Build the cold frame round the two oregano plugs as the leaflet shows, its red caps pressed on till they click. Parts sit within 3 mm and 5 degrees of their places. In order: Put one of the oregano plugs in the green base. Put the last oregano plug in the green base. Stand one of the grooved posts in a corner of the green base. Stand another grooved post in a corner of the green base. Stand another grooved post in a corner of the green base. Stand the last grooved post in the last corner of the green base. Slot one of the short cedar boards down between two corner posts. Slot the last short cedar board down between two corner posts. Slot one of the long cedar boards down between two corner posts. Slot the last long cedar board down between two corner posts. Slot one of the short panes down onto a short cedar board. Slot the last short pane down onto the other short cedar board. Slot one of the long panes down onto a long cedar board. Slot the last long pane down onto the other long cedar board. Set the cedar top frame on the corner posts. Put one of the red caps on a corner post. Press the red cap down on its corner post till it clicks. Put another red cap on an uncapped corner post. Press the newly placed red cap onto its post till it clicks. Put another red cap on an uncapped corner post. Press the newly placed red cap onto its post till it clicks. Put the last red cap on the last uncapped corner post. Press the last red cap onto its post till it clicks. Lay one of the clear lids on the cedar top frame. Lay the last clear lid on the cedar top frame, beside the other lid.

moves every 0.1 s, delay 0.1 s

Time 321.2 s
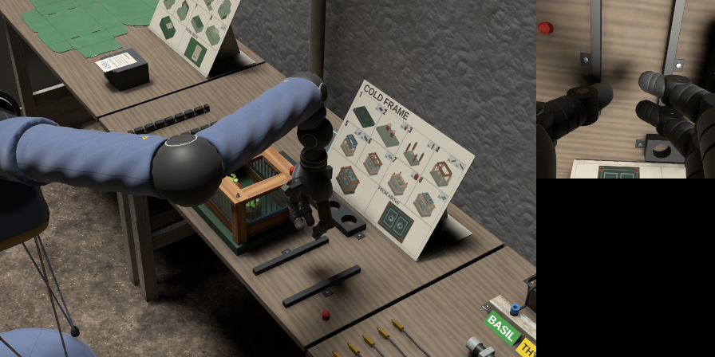C538 R530827623499600501445499584023t500477677i515521678m485521678e470718538

R511531446
R511532448e488547471
R510532456e490550475
R508531464
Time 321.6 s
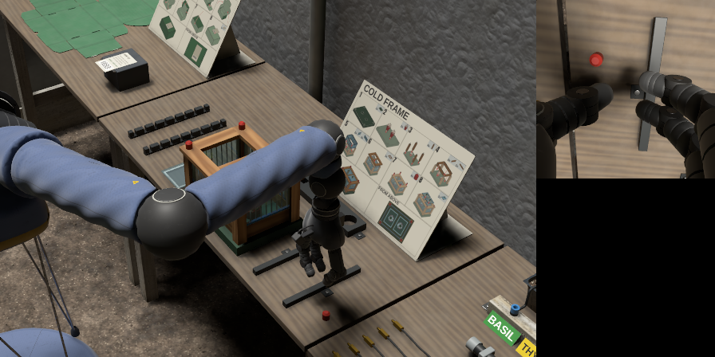C538 R536842599499600501445499584023t500477677i515521678m485521678e463735524

R504526478
R501519492e500514498
R499509499e501512499
R499502500e501506500
